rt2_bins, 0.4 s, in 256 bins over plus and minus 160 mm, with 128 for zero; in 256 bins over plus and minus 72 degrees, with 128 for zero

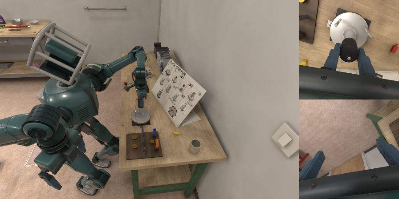R 318 -361 332, 0 0 -100, 0 100 0, 110. L 361 170 154, 0 0 -100, -50 86 0, 35. Base. Camera 606 -522 820, -20 73 -66, 96 29 3

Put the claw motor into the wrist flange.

0 128 128 128 128 128 128 0 128 128 89 128 128 128 196 128 128 128
